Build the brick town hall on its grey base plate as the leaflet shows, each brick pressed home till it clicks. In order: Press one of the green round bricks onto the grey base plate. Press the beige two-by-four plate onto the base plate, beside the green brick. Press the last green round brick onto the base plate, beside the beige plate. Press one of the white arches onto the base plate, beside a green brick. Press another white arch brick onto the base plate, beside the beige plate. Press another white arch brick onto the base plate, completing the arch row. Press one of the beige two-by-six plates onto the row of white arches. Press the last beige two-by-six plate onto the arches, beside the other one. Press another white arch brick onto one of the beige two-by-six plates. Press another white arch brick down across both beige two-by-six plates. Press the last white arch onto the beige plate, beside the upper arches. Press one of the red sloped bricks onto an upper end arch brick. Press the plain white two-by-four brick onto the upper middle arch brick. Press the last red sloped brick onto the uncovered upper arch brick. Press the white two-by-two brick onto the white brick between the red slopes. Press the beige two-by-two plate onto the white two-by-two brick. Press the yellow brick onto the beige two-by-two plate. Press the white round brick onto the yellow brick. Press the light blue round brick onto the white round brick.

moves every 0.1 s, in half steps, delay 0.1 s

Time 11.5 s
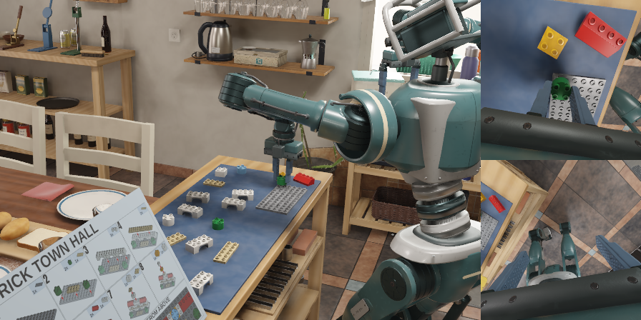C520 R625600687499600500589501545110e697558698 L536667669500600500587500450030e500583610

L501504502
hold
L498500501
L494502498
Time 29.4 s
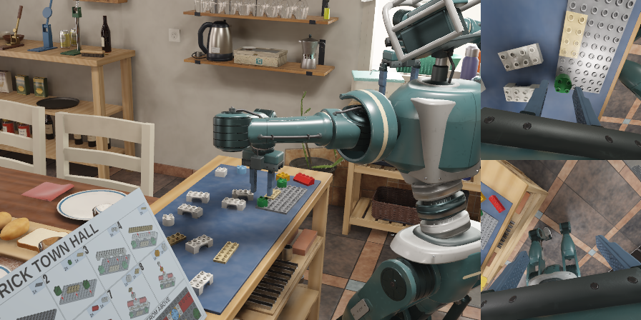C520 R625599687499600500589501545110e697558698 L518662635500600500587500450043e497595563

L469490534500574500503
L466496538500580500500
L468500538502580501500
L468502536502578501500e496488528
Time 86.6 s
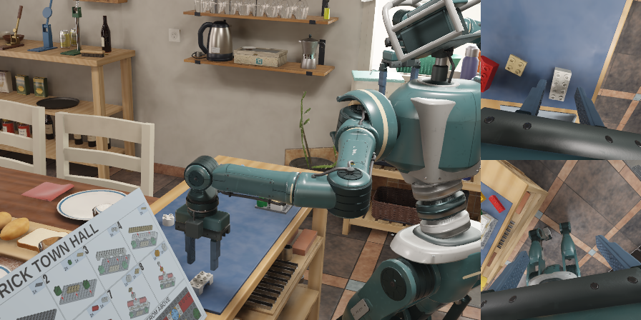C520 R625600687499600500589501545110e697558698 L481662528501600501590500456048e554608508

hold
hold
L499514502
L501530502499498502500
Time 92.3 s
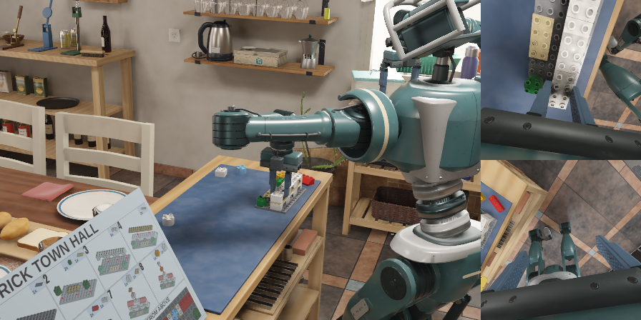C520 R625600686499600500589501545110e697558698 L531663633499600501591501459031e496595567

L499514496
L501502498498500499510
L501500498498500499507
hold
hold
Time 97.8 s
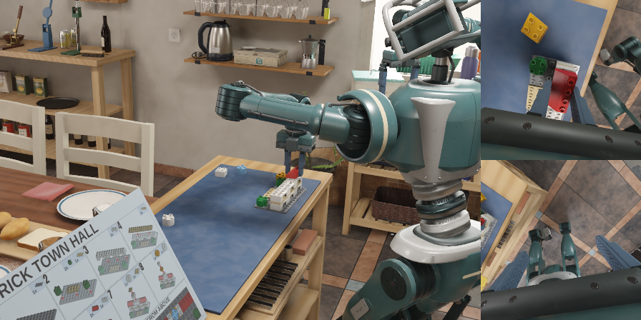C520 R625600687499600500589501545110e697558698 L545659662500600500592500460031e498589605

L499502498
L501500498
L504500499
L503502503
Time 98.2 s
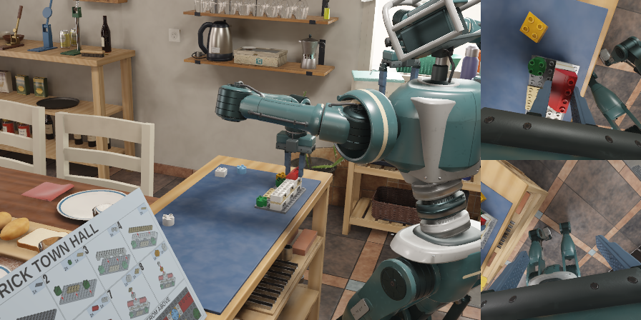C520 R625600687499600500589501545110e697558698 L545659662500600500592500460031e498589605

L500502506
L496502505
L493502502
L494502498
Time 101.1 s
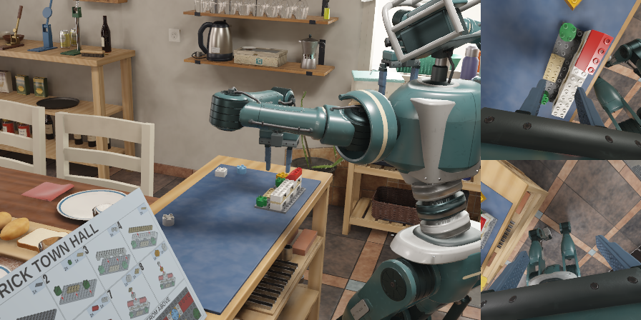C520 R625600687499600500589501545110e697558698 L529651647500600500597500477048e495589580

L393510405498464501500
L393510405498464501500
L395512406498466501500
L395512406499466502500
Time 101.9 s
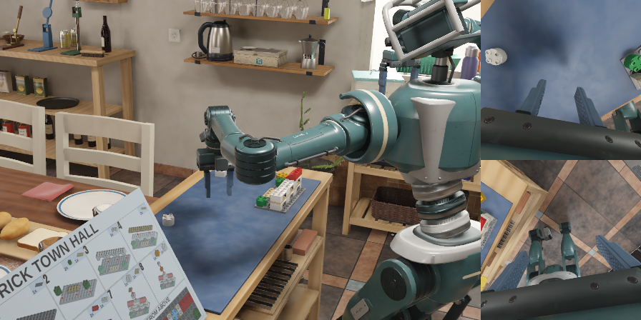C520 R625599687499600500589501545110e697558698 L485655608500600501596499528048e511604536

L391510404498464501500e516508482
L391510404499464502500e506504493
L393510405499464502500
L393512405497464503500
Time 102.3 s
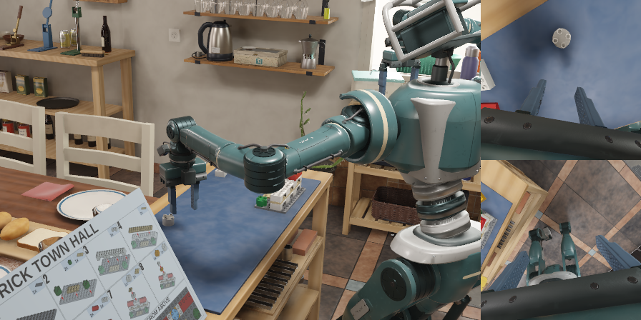C520 R625600687499600500589501545110e697558698 L464657588501600501586499551048e514606532

L392514407497466503500
L398516411498468501500e473490536
L419520428499474502500
L442518451499482504500
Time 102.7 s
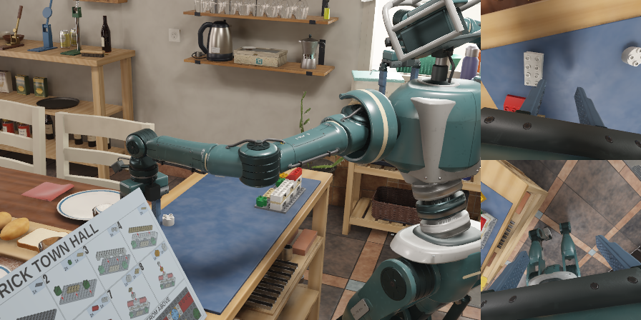C520 R625599687499600500589501545110e697558698 L443660568501600500571499571048e510604536

L468512474
hold
hold
L498498501
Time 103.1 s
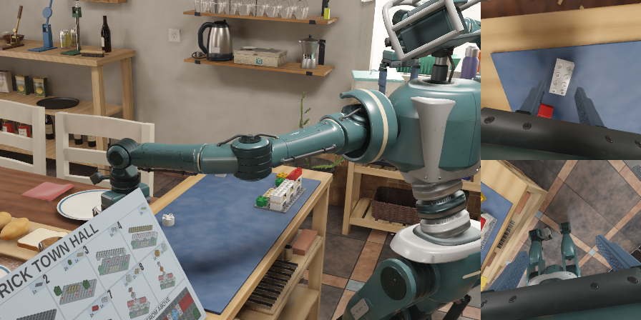C520 R625600687499600500589501545110e697558698 L435663561500600500565500576048e507602540

hold
L498502501
L497514503
L494528505500502500500
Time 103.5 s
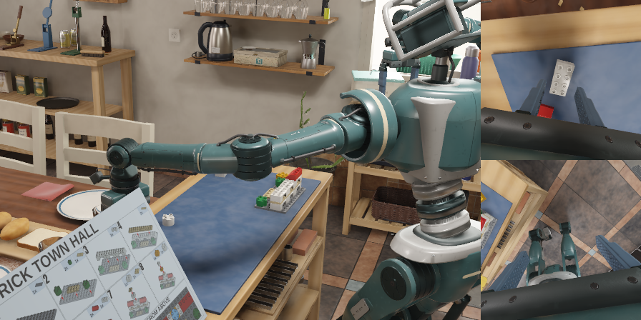C520 R625600687499600500589501545110e697558698 L435663561500600500565500576048e507602540

L497534503
L498534501500502500497
L500524500
L500514500500500500460
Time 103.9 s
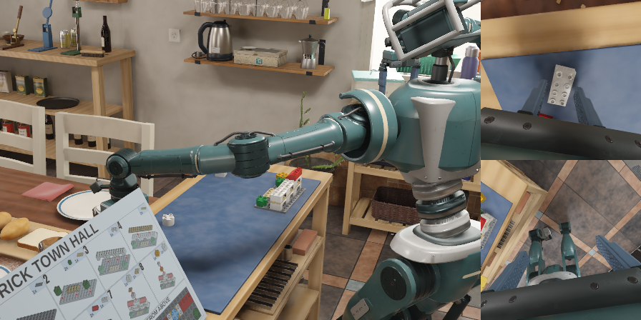C520 R625600687499600500589501545110e697558698 L434670562500600500566500575045e506602542

L500504500500500500460
L500500500500500500464
L500500500
L500498500
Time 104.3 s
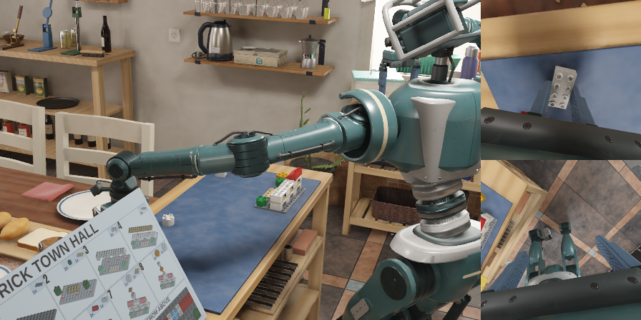C520 R625600687499600500589501545110e697558698 L434671562500600500566500575030e506602543

L500480500
L505460506500502500500
L532458526500512500500
L562466550500522500500e532518455
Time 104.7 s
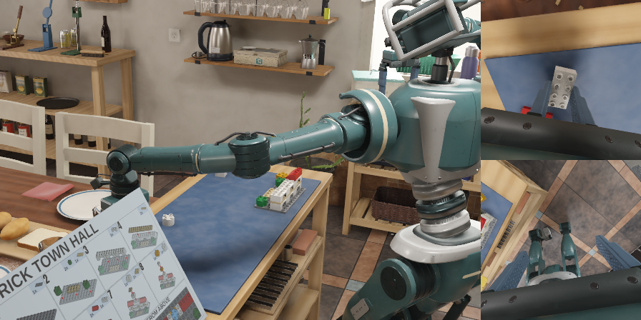C520 R625600687499600500589501545110e697558698 L435665563500600500567500575030e506602542

L589474571500530500500e537522453
L604480584501536498500e532516462
L611486590501538498500e525508472
L611490590501538496500e515508484
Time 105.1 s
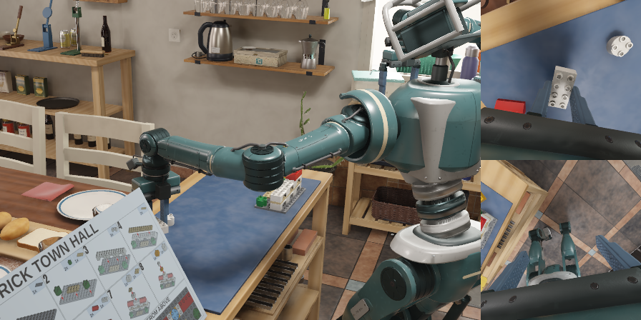C520 R625599687499600500589501545110e697558698 L454660578499600499582501558030e513605533

L611488590501538496500e506502493
L613490589501540496500e497498503
L613492589501540496500e488496513
L613492589501538496500e478492525
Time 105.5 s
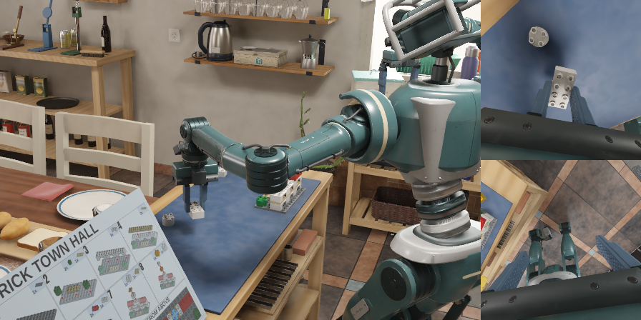C520 R625600687499600500589501545110e697558698 L476658596499600500594501533030e515606531

L613490590501538498500e468486538
L613490590501538498500e459482552
L611490588501540498500
L611490588501540498500
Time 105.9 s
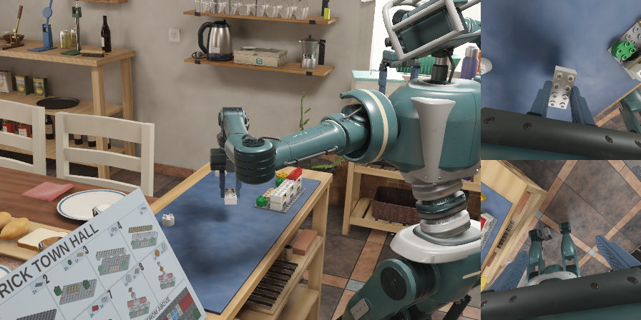C520 R625599687499600500589501545110e697558698 L499656614499600500600501506030e509603538

L613492589501538496500
L613492589499538496500
L609496587499538498500
L604500584501536498500
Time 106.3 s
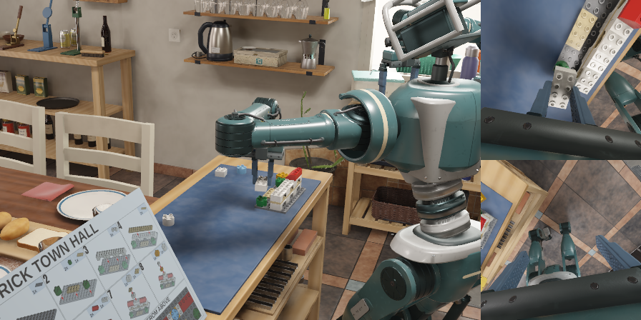C520 R625600687499600500589501545110e697558698 L521654633499600500598501478030e498596558

L587506566501530498500e486470617
L563510546501522498500
L532508524
L512504510501504498500
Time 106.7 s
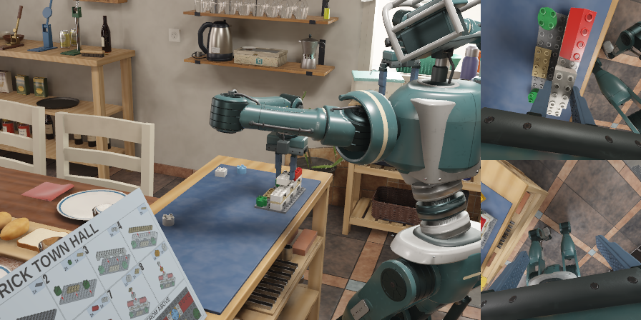C520 R625600687499600500589501545110e697558698 L537655645499600500592501460030e495589583

hold
hold
L500504506
L503510511500498500500
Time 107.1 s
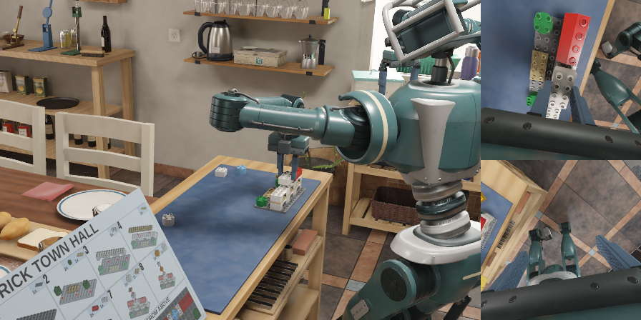C520 R625599687499600500589501545110e697558698 L538655646500600500591500459030e495589585

L503512509
L503510505
L499506502
L497504503
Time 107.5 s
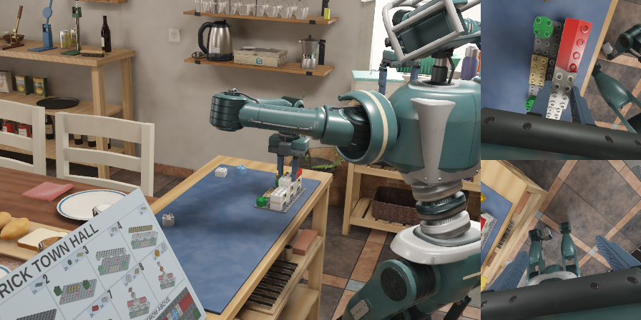C520 R625599687499600500589501545110e697558698 L538657647499600500592500460030e495590587

L495502503
L494502505
L498502501
L500504500
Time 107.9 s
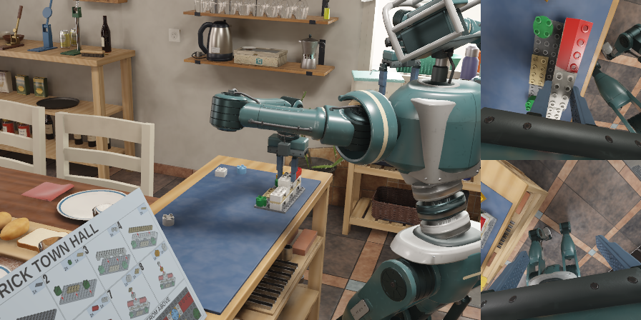C520 R625600687499600500589501545110e697558698 L538657648500600500592500460030e495590587

L501508498
L501512496
L499518496
L499522496
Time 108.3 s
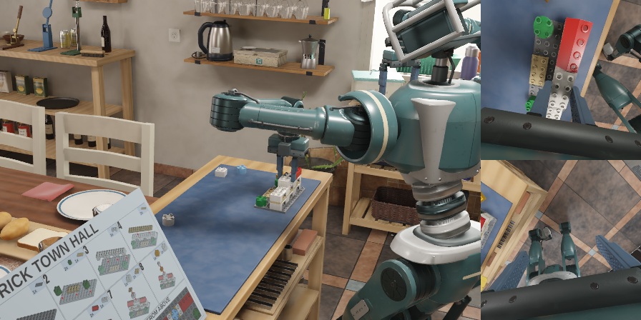C520 R625599687499600500589501545110e697558698 L538657648499600501592501460030e495590587

L498526493
L498526493
L498528493
L498530493
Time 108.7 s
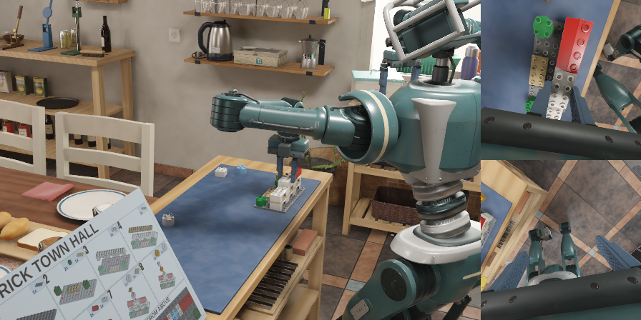C520 R625600686499600500589501545110e697558698 L538658648499600501592501460030e495590587

hold
L498530493
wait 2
L499516496
L501504498496500499510
L501500498496500499508
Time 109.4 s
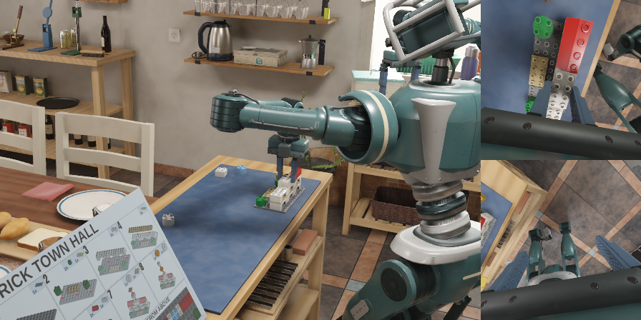C520 R625600687499600500589501545110e697558698 L538658648499600501592501460031e495590587

hold
hold
L500496500
L499478502
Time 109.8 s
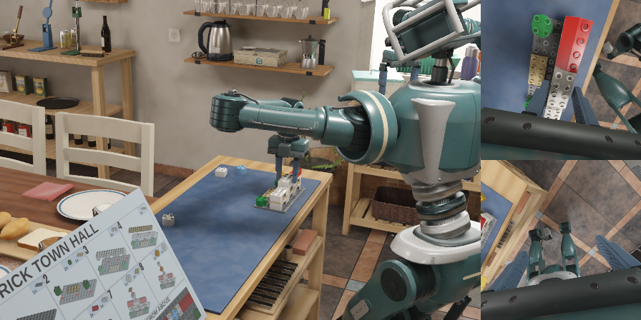C520 R625599687499600500589501545110e697558698 L538658647500600499592500460038e495590587

L497460497500500500504
L475464472500504500500
L449480441500508500508
L427494415500510500500
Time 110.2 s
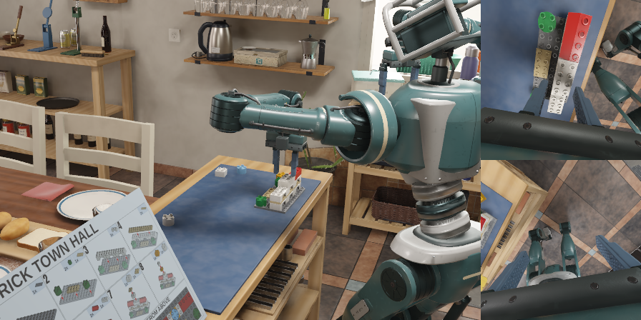C520 R625600687499600500589501545110e697558698 L534652644500600500591500459047e495589583

L416500404500510500500
L413504401500510500500
L412508398500512500500
L412510398499512502500
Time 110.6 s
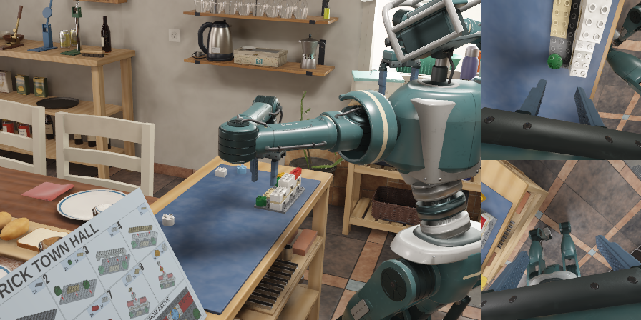C520 R625599687499600500589501545110e697558698 L517652624500600500588500452048e500597553

L410510398499512502500e572542399
L410510398499510502500e573544418
L410512398498510501500e566534434
L410512398498512501500e557520448
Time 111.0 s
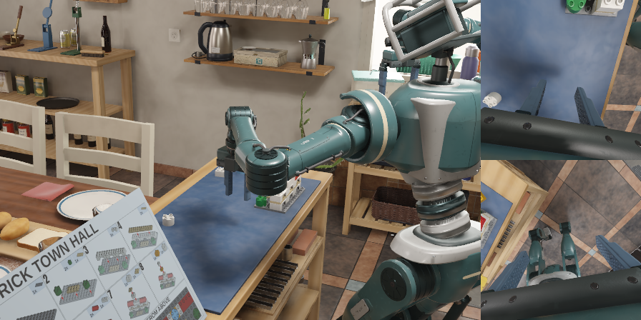C520 R625599687499600500589501545110e697558698 L499654602500600501584500445048e515607531

L410510398498512501500e548514460
L408508397499512502500e538508472
L408510397499512502500e527504481
L408510397498512501500e514498489
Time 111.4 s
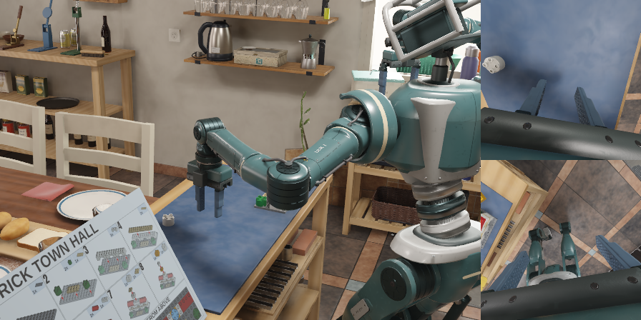C520 R625599687499600500589501545110e697558698 L481656581500600501579500438048e526610522

L408510397498510501500e503496497
L408510397498510501500e495494503
L410512398499512502500e484492510
L409516399499512502500e474488517
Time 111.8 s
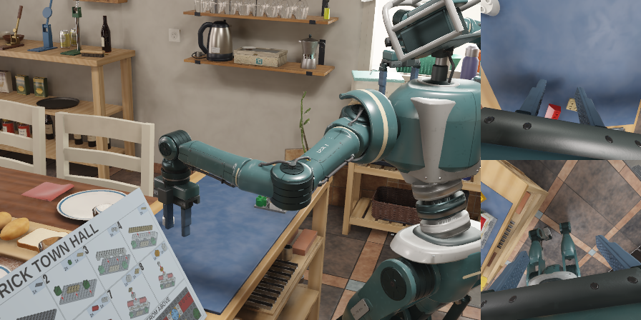C520 R625599687499600500589501545110e697558698 L463658559501600500574500432048e527610521

L413518407498510501500e465486525
L432518427497508503500e465490525
L453516448497506503500e473496521
L473510473
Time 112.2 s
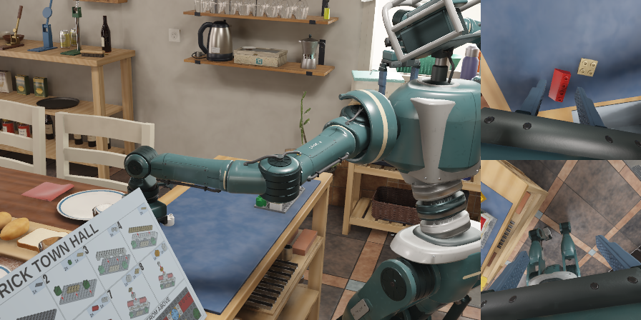C520 R624599687499600500589501545110e697558698 L448662542501600500569500427048e522608525

hold
hold
hold
L501518502
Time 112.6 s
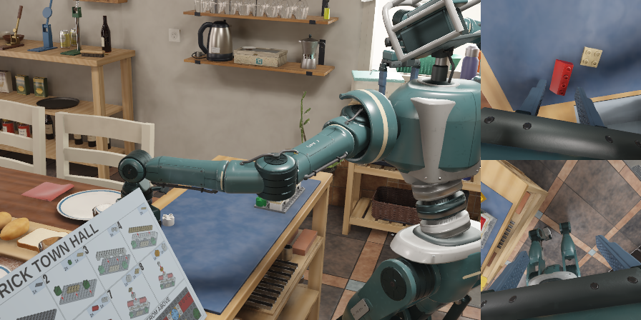C520 R625600687499600500589501545110e697558698 L445663540500600500568500427048e520607527

L503536505
L503546505
L501542504502500501497
L501530502
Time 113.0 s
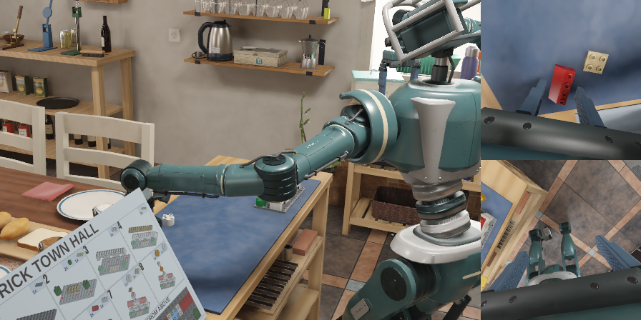C520 R625600687499600500589501545110e697558698 L446670541500600499568500427046e520608527

L500516500500500500460
L500506500500500500460
L500502500500500500464
L500500500
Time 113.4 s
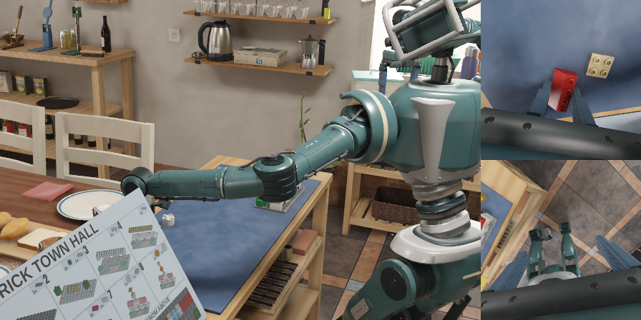C520 R625600687499600500589501545110e697558698 L446673541500600500568500427031e520609527

L500496500
L500478500
L505460504e504500495
L525458526500498500500e517502484
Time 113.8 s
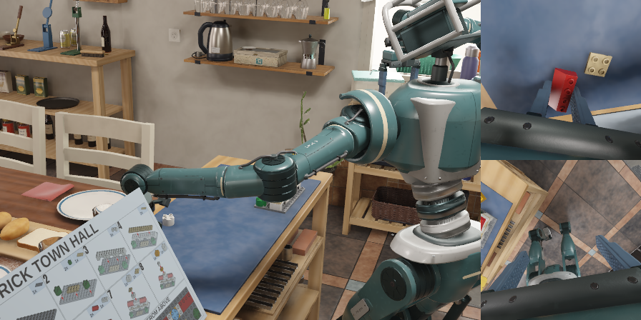C520 R624600687499600500589501545110e697558698 L446670541500600500568500427031e520608527

L550468555500494500500e530506476
L572476578500490500500e535508473
L584482590501488498500e532506476
L591486594501488498500e526510483
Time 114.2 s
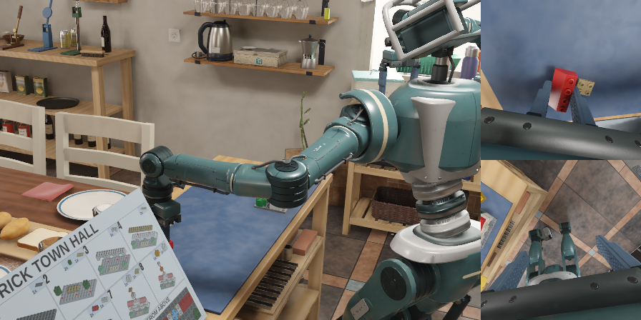C520 R625599687499600500589501545110e697558698 L457663553499600499572500430031e525609522

L592488597502486499500e518508489
L593488599502486499500e510506495
L594490597503488497500e497502503
L594490597503488497500e486498511
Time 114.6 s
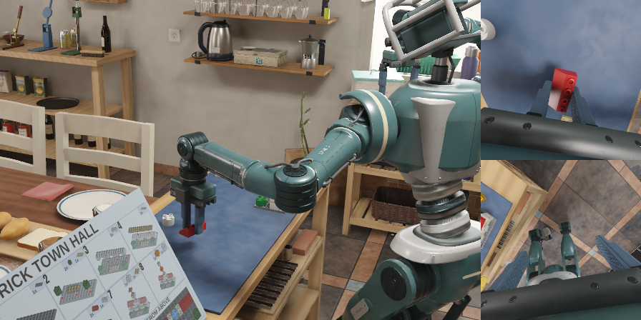C520 R625599687499600500589501545110e697558698 L476661573499600499578500437031e530611520

L592490597501488498500e476498516
L593490599501488498500e466498523
L591490599501486498500e451490537
L592490597501486498500e442484547
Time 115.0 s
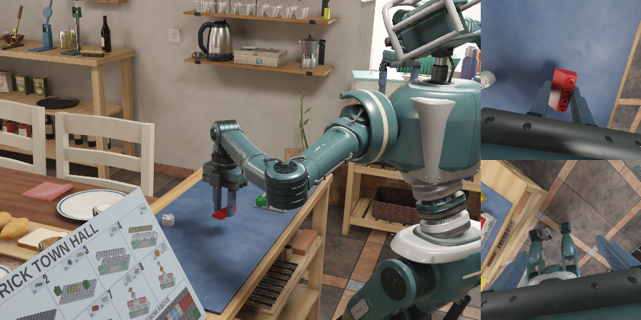C520 R625599687499600500589501545110e697558698 L495658593499600499583500444031e525610523

L594490597501488498500e431474561
L594490597502488499500e426466580
L592492597501488496500e421456595
L589496594501488496500
